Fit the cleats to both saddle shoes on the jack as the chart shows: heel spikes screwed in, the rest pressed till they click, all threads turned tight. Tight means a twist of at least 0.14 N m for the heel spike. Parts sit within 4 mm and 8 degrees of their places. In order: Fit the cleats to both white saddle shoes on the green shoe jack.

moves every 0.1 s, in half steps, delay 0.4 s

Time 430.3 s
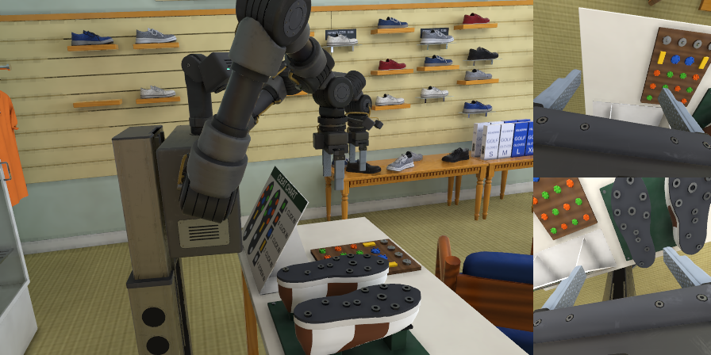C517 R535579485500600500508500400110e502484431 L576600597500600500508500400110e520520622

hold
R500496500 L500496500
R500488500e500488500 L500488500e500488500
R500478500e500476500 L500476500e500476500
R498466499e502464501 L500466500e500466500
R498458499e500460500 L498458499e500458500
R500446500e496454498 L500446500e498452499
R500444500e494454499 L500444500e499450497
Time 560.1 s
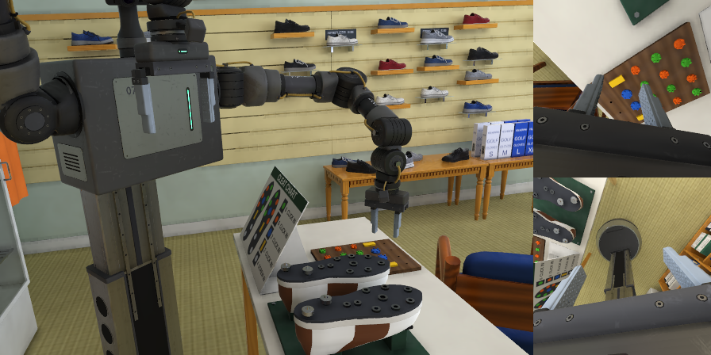C517 R461529412500600500434500425110e399435399 L580632516500600500410500544051e559529563

L514570521501454498500
L508568511500480500500e502534474
L503552504
L500530500
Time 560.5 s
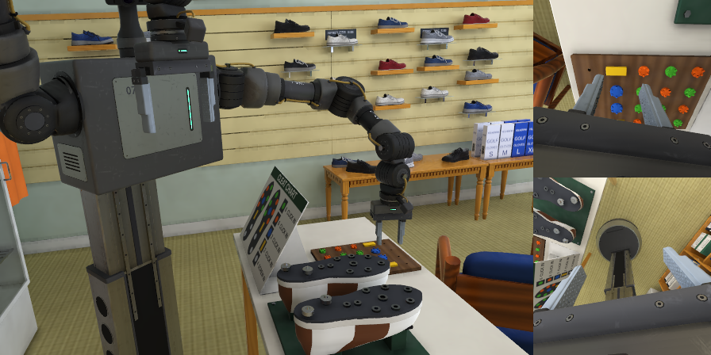C517 R461529412500600500434500425110e399435399 L585645525500600500400500490051e558537564

L498512499
hold
hold
hold
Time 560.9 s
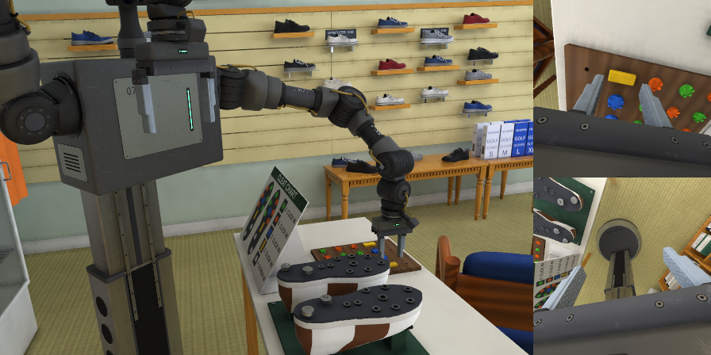C517 R461529412500600500434500425110e399435399 L586656526500600500402500481051e558543559

L500500500
L500504500
L502516501
L502526501500498500500
L499526502
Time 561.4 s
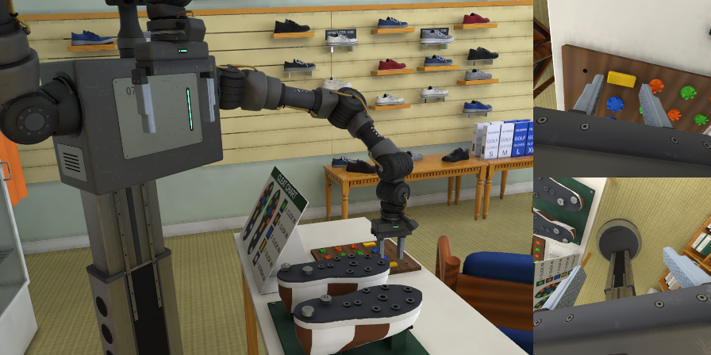C517 R461529412500600500434500425110e399435399 L586657526500600500402500482051e558543559

L500518500500500500460
L500508500500500500460
L500502500500500500460
L500500500501500498460
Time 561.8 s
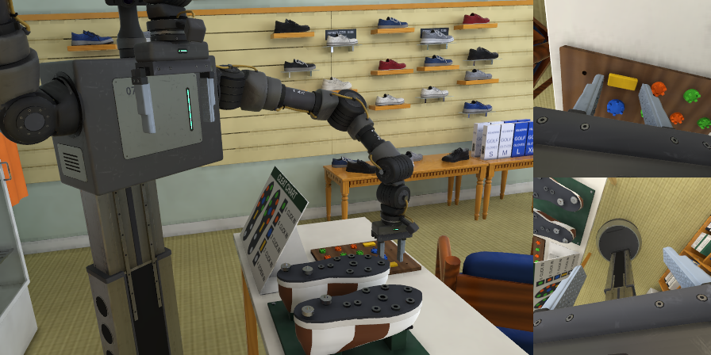C517 R461529412500600500434500425110e399435399 L586660526500600500402500481051e558546557

L500500500501500498490
L500500500500500500490
L500496500500500500490
L500482500
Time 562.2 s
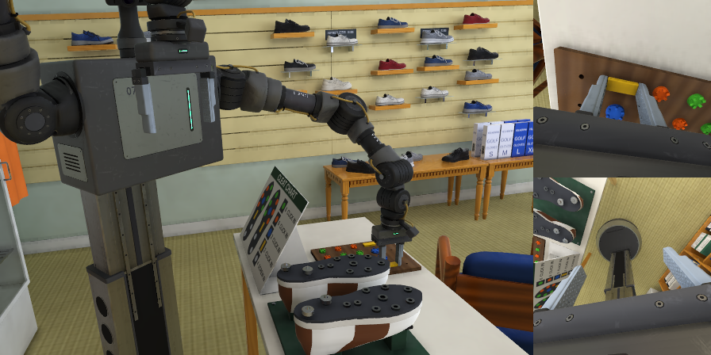C517 R461529412500600500434500425110e399435399 L586662526500600500402500481041e558547557

L498462499
L492438494
L480420483
L460406464
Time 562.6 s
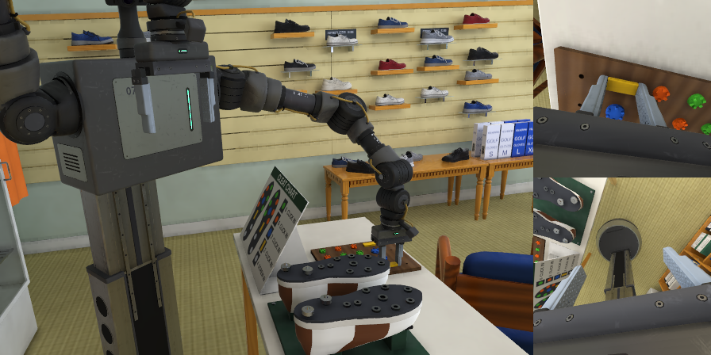C517 R461529412500600500434500425110e399435399 L586661526500600500402500481041e558546558

L444402448499502502500e504452513
L431406437e506456501
L423412431e510462485
L419424426
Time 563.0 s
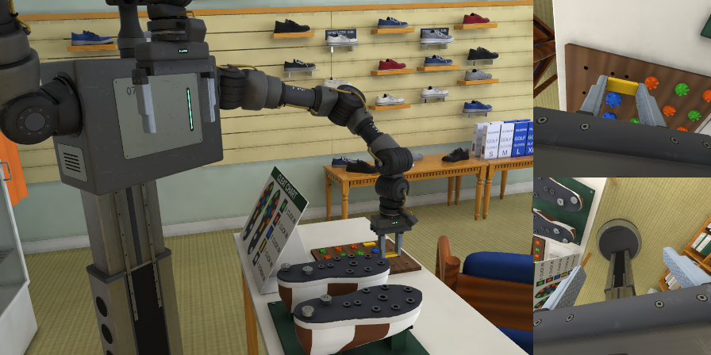C517 R461529412500600500434500425110e399435399 L584648524501600500402501481041e558538564

L415436422
L408454413502502501500
L403472409e524486402
L401488408e521488382
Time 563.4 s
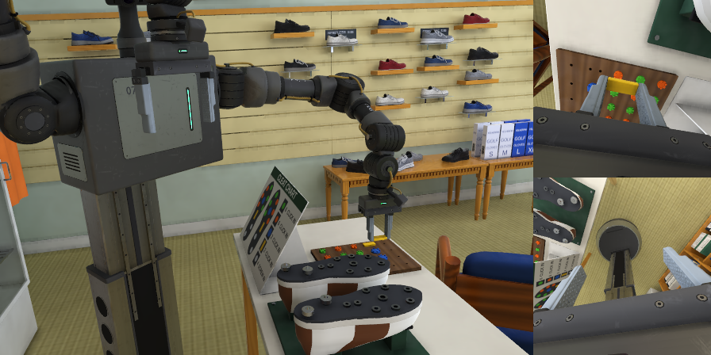C517 R461529412500600500434500425110e399435399 L570629511501600499402501482041e559530562

L401498408e515488372
L404504412e507492370
L415510422e498500379
L435524443e492516408
